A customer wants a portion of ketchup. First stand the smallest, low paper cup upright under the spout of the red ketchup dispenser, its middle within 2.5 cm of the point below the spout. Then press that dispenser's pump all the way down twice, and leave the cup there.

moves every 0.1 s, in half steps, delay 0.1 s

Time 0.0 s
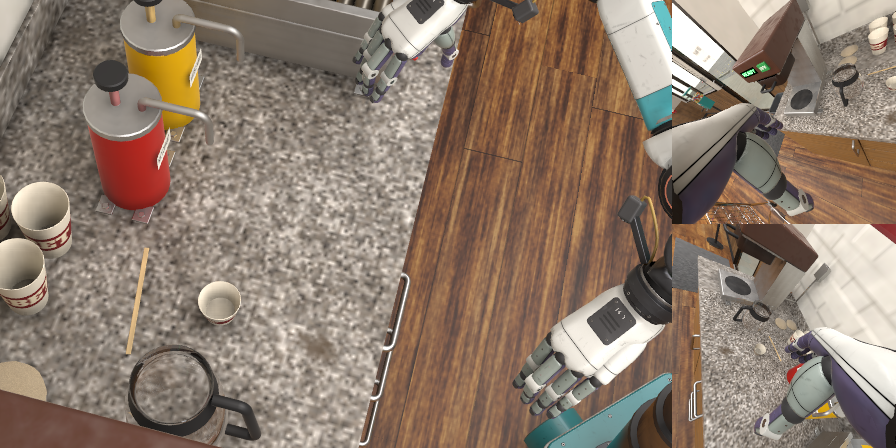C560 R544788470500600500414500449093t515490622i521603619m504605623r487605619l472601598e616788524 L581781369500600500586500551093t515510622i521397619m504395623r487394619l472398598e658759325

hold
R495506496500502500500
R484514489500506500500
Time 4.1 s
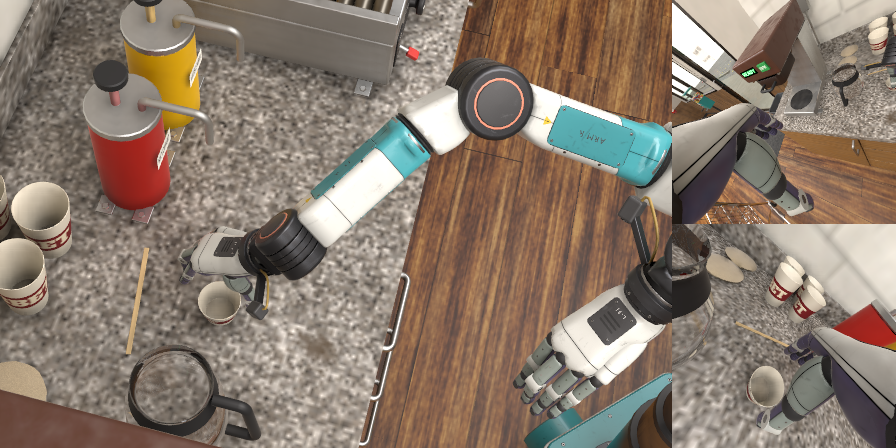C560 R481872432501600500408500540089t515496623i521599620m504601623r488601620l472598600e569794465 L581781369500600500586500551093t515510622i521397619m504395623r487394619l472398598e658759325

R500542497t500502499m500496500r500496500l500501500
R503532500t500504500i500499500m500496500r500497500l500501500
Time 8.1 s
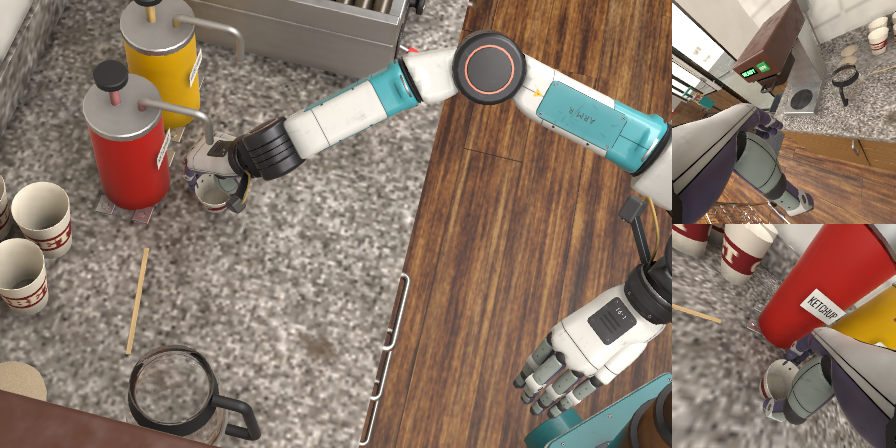C560 R476880480500600500415500553051t515512623i521578623m504579623r488572620l472573608e573803487 L581781369500600500586500551093t515510622i521397619m504395623r487394619l472398598e658759325

Rt500499500i500501500m500501500r500501500
Rl500501500
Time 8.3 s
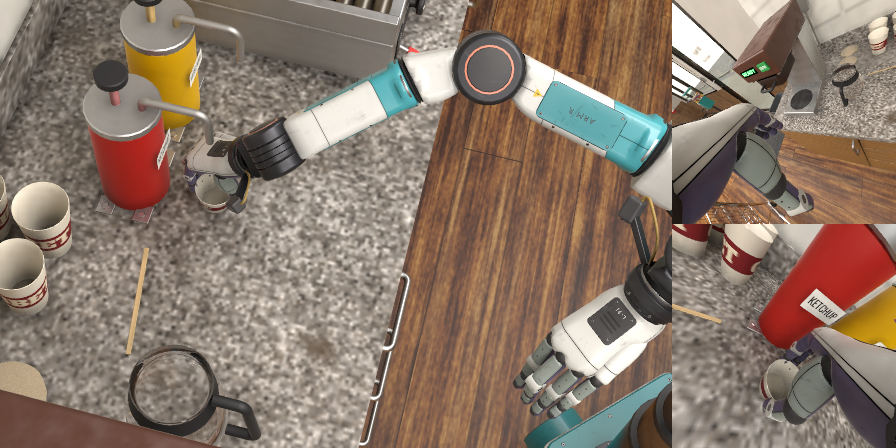C560 R476880480500600500415500553053t515511623i521579623m504579623r488573620l472573608e573803487 L581781369500600500586500551093t515510622i521397619m504395623r487394619l472398598e658759325

Rt500499500m500501500r500502500l500502500
Ri500501500m500501500
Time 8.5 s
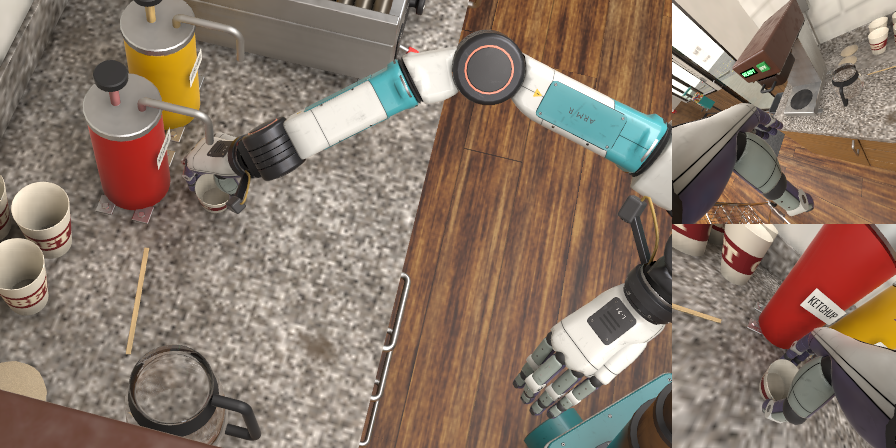C560 R476880480500600500415500553055t515510623i521580623m504580623r487574620l472574608e573803487 L581781369500600500586500551093t515510622i521397619m504395623r487394619l472398598e658759325

Rt500497500i500503500m500503500r500504500l500504499
Rt500494499i500509500m500507500r500508500l500509498
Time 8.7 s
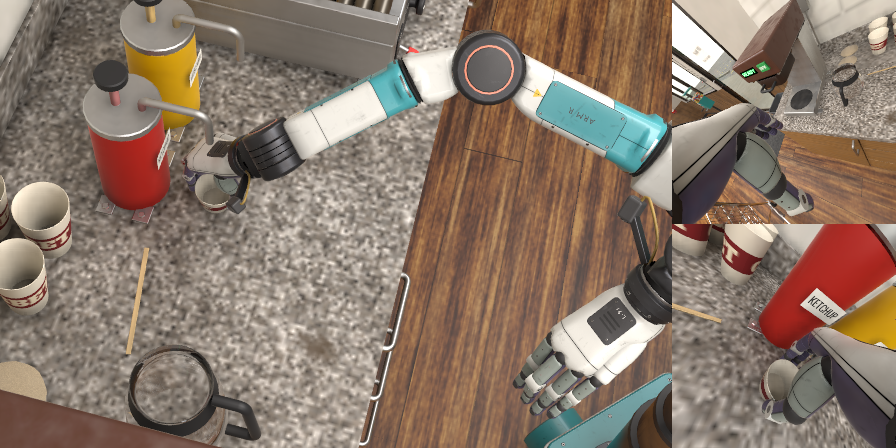C560 R476880480500600500415500553057t515509623i521581623m504581623r487575620l472576608e573803487 L581781369500600500586500551093t515510622i521397619m504395623r487394619l472398598e658759325

Rt500493499i500511499m500510500r500513499l501511498
Ri500509499m500509500r500515499l500513496
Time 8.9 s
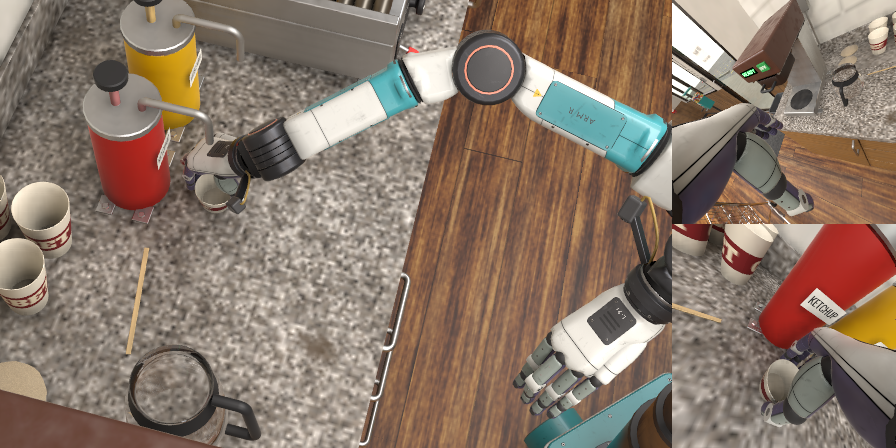C560 R476880480500600500415500553068t515505622i521588623m504587623r487582620l472583606e573803487 L581781369500600500586500551093t515510622i521397619m504395623r487394619l472398598e658759325

Rl500510497
hold
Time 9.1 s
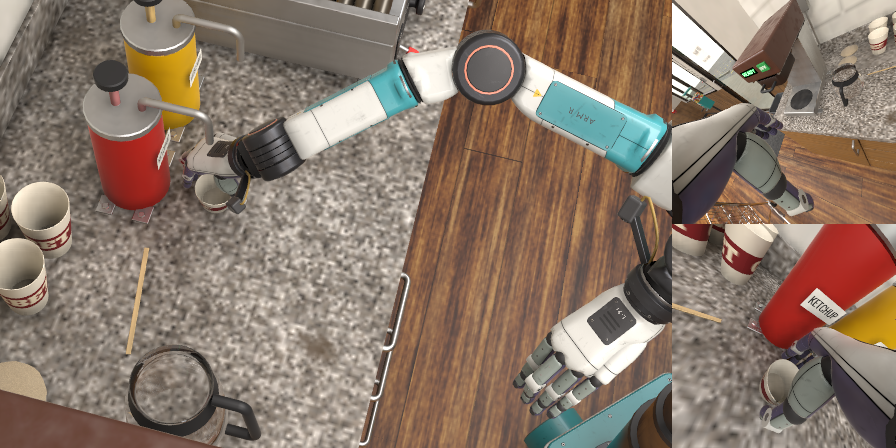C560 R476880480500600500415500553074t515502622i521592622m504591623r487591619l472590604e573803487 L581781369500600500586500551093t515510622i521397619m504395623r487394619l472398598e658759325

R502498503t500499500i500502500m500502500r500504500l500504498
R511494517t500495500i500505499m500505500r500506500l500505498
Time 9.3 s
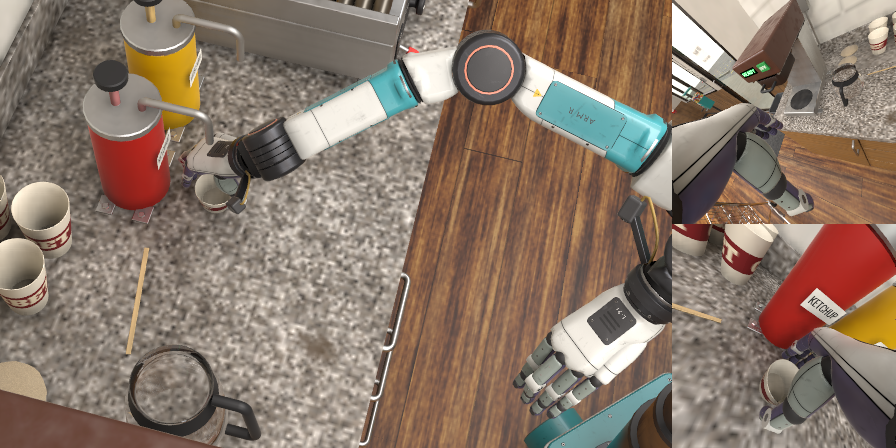C560 R476880481500600500415500553075t515502622i521592622m504592623r487593619l472592603e573803487 L581781369500600500586500551093t515510622i521397619m504395623r487394619l472398598e658759325

R521488534i500505499m500506500
R534482547t500496500i500504499r500504500
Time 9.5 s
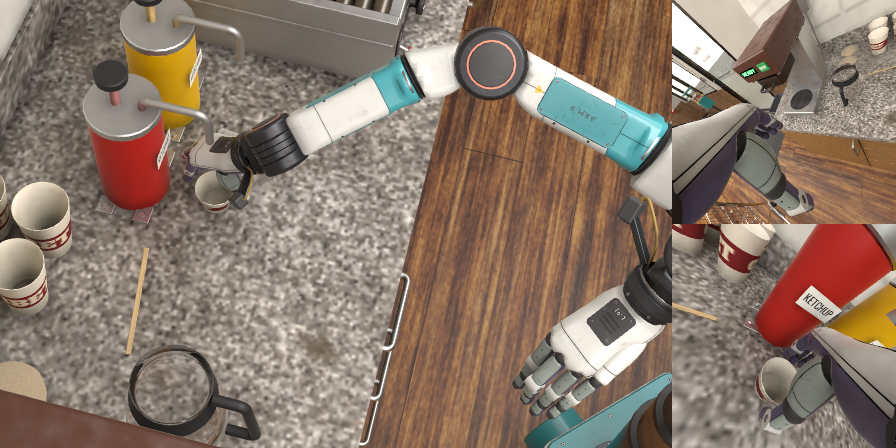C560 R478879483500600500415500553080t515500622i521595622m504595623r487596619l472595602e574802488 L581781369500600500586500551093t515510622i521397619m504395623r487394619l472398598e658759325

R544472550
R553450532
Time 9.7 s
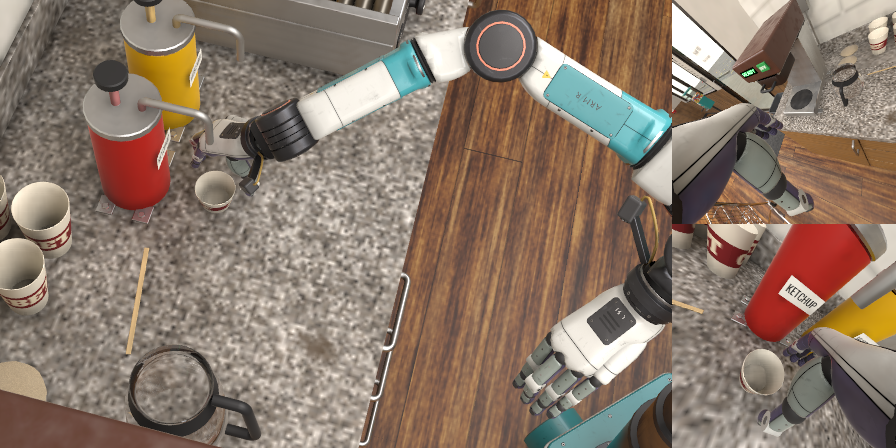C560 R483876490500600500415500553085t515498622i521597621m504598623r487599619l472596601e580800498 L581781369500600500586500551093t515510622i521397619m504395623r487394619l472398598e658759325

R555426513500500500500
R550408502502494503500
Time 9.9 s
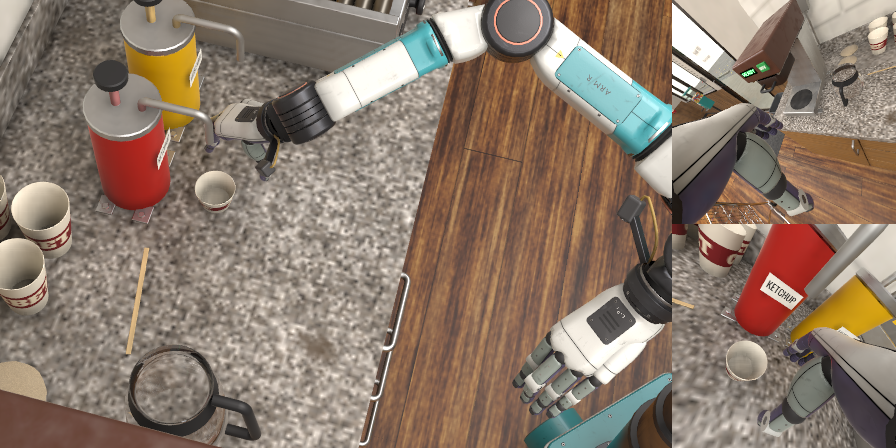C560 R489868492499600500415499553085t515497622i521597621m504598623r487599619l472596601e587799506 L581781369500600500586500551093t515510622i521397619m504395623r487394619l472398598e658759325

R536400497505488509500
R517396499507482515500
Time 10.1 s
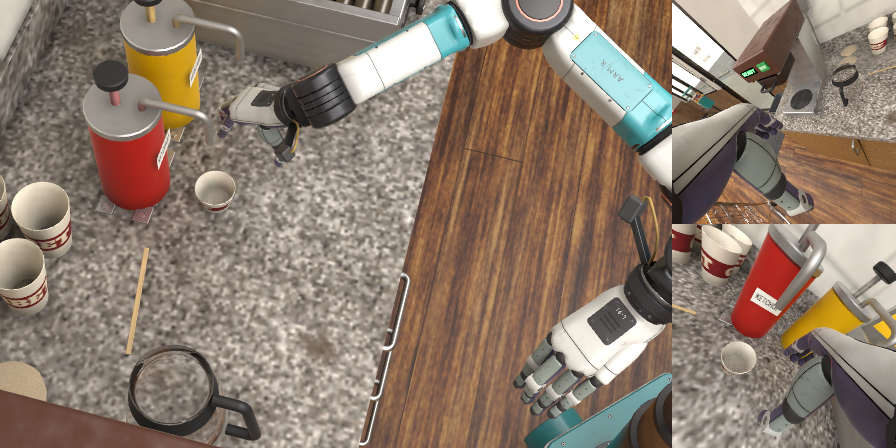C560 R493857492495600501413495549085t515497622i521597621m504598623r487599619l472596601e593799513 L581781369500600500586500551093t515510622i521397619m504395623r487394619l472398598e658759325

R501394502508476517500e532500528
R487396503509474518500
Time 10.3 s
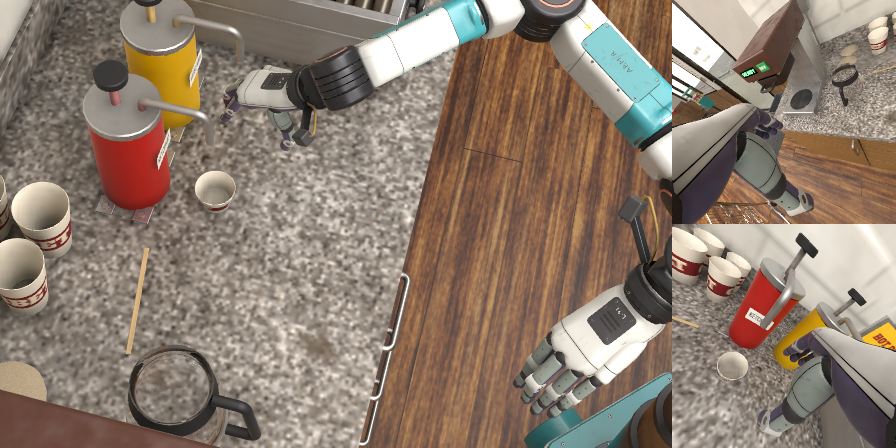C560 R493848492489599503410489543085t515497622i521597621m504598623r487599619l472596601e595800515 L581781369500600500586500551093t515510622i521397619m504395623r487394619l472398598e658759325

R474400502509474521500
R459412506509476521500
